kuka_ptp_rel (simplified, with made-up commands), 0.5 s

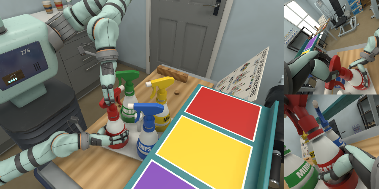R joints 34 23 -48 103 19 -27 110, 472 92 71, 2 97 -24, 100 -2 1, 66, tips 18 3 104, 22 81 105, 7 80 105. L joints 122 67 -101 117 105 -50 49, 474 80 246, 0 1 -100, -73 69 1, 16, tips 16 -27 103, 19 -62 105, 5 -50 102. Torso joints 229. Base. Camera 792 -189 607, -44 61 -66, 82 57 -2

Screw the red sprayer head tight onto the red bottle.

R: PTP_REL {A1 -0.01, A2 -0.03, A3 0.03, A4 0.11, A5 0.00, A6 -0.14, A7 0.01}
R: GRIP(50.7)
L: PTP_REL {A1 -19.36, A2 -9.50, A3 22.62, A4 -24.31, A5 46.43, A6 -32.49, A7 -72.69}
L: GRIP(19.9)
L: SET_thumb({thumb_x -3.0, thumb_y 20.6, thumb_z 6.8})
L: SET_index({index_x 1.6, index_y -11.9, index_z 3.7})
L: SET_middle({middle_x 0.0, middle_y -9.6, middle_z 4.0})
